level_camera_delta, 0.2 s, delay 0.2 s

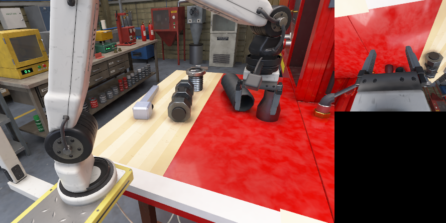R 200 223 420, 1 100 0, -92 0 40, 68. Camera 490, -3 47 88, 100 6 0

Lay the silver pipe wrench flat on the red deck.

R429503604502496500500
